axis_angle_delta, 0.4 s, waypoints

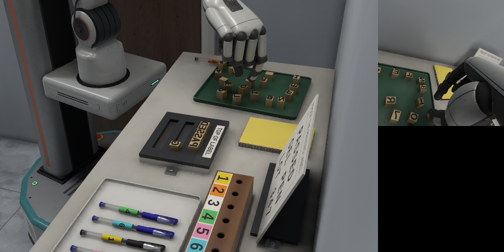R 593 -76 85, 6 -4 -100, 93 -35 7, 7, tips 29 44 177, 30 88 178, 7 57 90, -14 54 83, -30 54 78. Camera 1029 -981 598, -46 70 -55, 84 54 -2

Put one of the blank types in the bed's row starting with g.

position: 0.1 6.2 -0.1; rotation: 0.02 0.03 -1.00 21.6; gripper: 0.7; thumb: 0.0 0.0 0.0; index: 0.0 0.0 0.0; middle: 0.0 0.0 0.0; ring: 0.0 0.0 0.0; little: 0.1 0.0 0.0
